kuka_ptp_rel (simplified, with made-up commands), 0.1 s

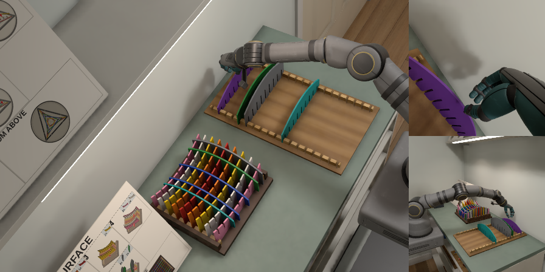R joints 24 67 45 55 -79 40 29, 713 -68 110, 5 -29 -95, 100 2 5, 13, tips 12 27 105, 17 52 105, 4 52 106. Torso joints 581. Base. Camera 9 821 1453, 40 -39 -83, -82 -55 -14

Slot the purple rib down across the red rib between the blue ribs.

PTP_REL {A1 -0.23, A2 0.53, A3 -0.49, A4 -0.10, A5 -0.36, A6 -0.52, A7 0.52}
GRIP(12.7)
